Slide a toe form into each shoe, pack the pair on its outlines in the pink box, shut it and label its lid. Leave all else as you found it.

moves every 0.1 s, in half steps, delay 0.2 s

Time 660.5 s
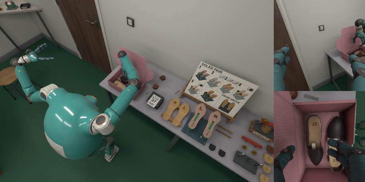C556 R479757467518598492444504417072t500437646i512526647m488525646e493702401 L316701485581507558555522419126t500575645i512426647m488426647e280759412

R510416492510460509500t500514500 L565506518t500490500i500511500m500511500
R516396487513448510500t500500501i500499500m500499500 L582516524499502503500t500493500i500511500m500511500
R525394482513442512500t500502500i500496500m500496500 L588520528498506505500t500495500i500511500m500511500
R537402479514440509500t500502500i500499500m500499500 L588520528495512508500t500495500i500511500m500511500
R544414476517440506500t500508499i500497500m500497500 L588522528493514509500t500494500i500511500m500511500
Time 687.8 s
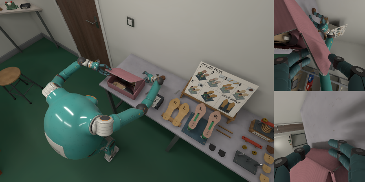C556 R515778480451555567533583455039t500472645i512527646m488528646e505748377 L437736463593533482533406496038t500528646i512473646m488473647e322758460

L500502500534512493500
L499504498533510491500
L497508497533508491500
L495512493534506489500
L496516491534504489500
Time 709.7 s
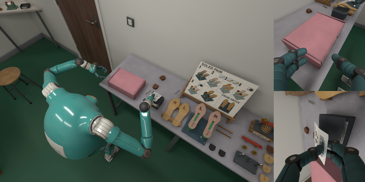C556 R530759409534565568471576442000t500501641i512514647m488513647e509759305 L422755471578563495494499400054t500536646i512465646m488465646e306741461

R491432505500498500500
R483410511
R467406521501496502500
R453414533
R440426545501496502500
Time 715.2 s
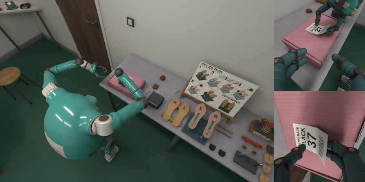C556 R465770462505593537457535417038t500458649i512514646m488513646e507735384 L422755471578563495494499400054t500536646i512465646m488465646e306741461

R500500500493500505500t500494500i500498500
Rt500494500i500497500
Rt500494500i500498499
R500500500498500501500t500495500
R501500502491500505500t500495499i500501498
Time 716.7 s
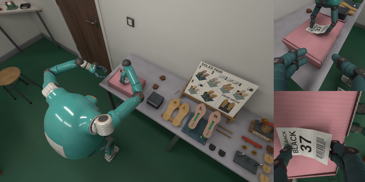C556 R465772463481598499454490412067t500429647i512514647m488513646e498730394 L422755471578563495494499400054t500536646i512465646m488465646e306741461

Rt500487494
Rt500494497
Rt500502501
Rt500503501
Rt500503502
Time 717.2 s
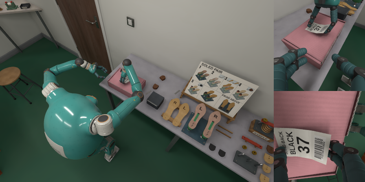C556 R465772463480598498454489412081t500416642i512514647m488513647e498730394 L422755471578563495494499400054t500536646i512465646m488465646e306741461

Rt500503501
Rt500503501
R500502500t500503501
R500506500t500501500
R500508500t500498499
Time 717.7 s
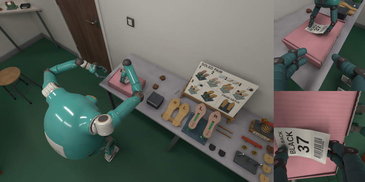C556 R465772463480598498454489412075t500421644i512514647m488513647e498730394 L422755471578563495494499400054t500536646i512465646m488465646e306741461

R500510500t500496498
R500510500t500494497
Rt500494497
hold
R503506501t500499500
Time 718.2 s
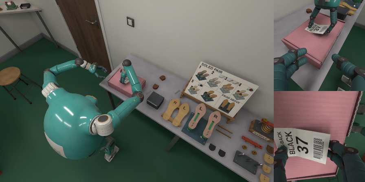C556 R465773463481598499454490412077t500419643i512514647m488513647e498731394 L422755470578563495494500400054t500536646i512465646m488465646e306741461

R502506499t500503502
R502508499t500506503
Rt500502501
hold
Rt500501500
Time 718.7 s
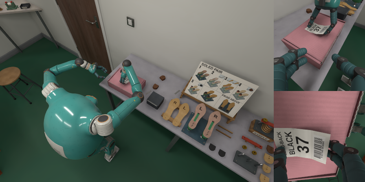C556 R465773463481598499454490412080t500416642i512514647m488513647e498731394 L422755470578563495494499400054t500536646i512465646m488465646e306741461

hold
R500500500500500500500
R500500500498500501500
R499500496494500502500
R492498484494500502500
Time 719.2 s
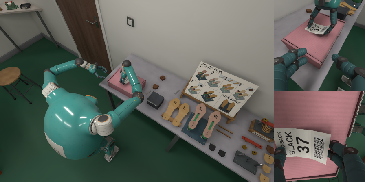C556 R465773463481598500454491412080t500416641i512514647m488513647e499731393 L422756471578563495494499400054t500536646i512465646m488465646e306741461

R483500472e513500489
R481502467e519494484
R481502467e518498485
R485506478
R492512490
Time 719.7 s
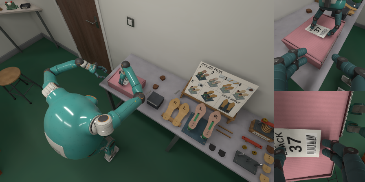C556 R462773458481598498454489412080t500416641i512514647m488513647e501731391 L422755471578562495494500400054t500536646i512465646m488465646e306741461

hold
R499508498
R499504498
R498500494
R490500485
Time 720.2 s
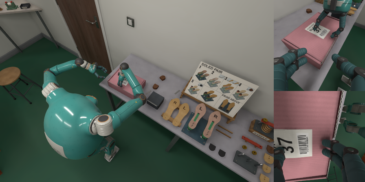C556 R461774455481598499453490412082t500414640i512514647m488513647e503732390 L422755470578563495494499400054t500536646i512465646m488465646e306741461

R484500474
R481502467
R481504467
R485508478
R492512490
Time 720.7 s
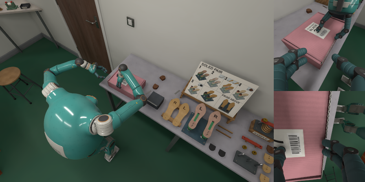C556 R458773450481598499454490412080t500416641i512514647m488513647e504733388 L422755471578563495494499400054t500536646i512465646m488465646e306741461

hold
hold
R500508500
hold
hold
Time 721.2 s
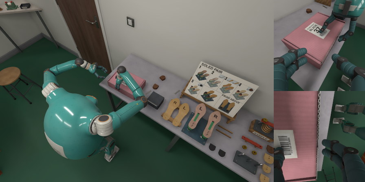C556 R456774447481598500453491412082t500414640i512513647m488513647e505734386 L422755471578563495494499400054t500536646i512465646m488465646e306741461

R499502498
R499498496
R490496485
R484498474
R487506477
R494512490
R497512497
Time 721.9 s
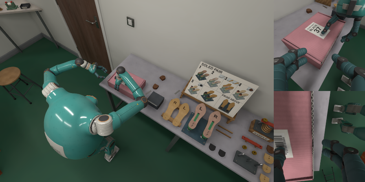C556 R454774444481598499454490412080t500416641i512513647m488513647e506735385 L422755471578563495494499400054t500536646i512465646m488465646e306741461

hold
hold
hold
R499494498t500531507i500533500m500534500e502484506 Lt500506500i500494500m500494500
R499478496t500547502e508466505
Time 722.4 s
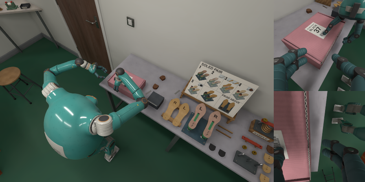C556 R453774443481598500453491412082t500414640i512513647m488513647e506735384 L422755470578563495494499400054t500536646i512465646m488465646e306741461

R501458491t500543500i500531499m500532499e510460505
R508444486t500516497e513462499
R524446478t500496501e526452484
R543454468t500490502e536452467
R557462459e540466453
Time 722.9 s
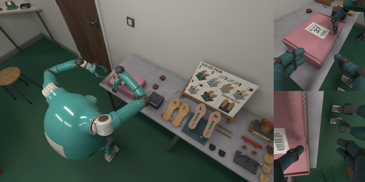C556 R453767441480598498454489412072t500458643i512548647m488548647e509728385 L422755471578563495494499400065t500542646i512460646m488460646e306741461

R562468455
R564472456
R563474456e534470439
R553478465e528460446
R539484474e519470460
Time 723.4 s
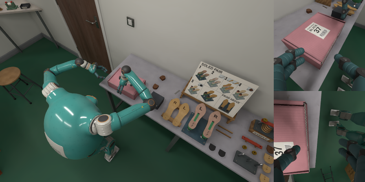C556 R468756430480598498454489412085t500449645i512550647m488551647e519719372 L422755471578562495494499400065t500542646i512459646m488460646e306741461

R522490485
R507498495
hold
hold
hold
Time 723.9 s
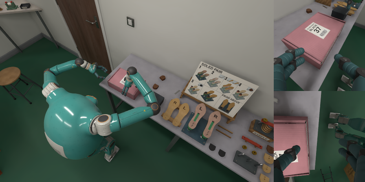C556 R477752424480598498454489412085t500449645i512550647m488551647e524714363 L422755471578563495494499400065t500542646i512459646m488460646e306741461

hold
hold
hold
hold
hold
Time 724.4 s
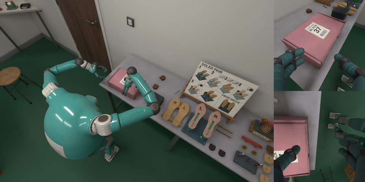C556 R477753425480598498454489412085t500449645i512550647m488551647e524714363 L422755471578563495494499400065t500542646i512459646m488460646e306741461

hold
hold
hold
hold
hold
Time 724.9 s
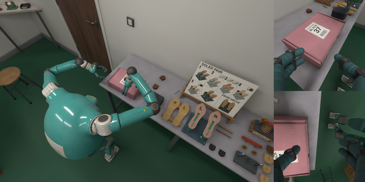C556 R477753425480598498454489412085t500449645i512550647m488551647e524714363 L422755471578563495494499400065t500542646i512459646m488460646e306741461

done
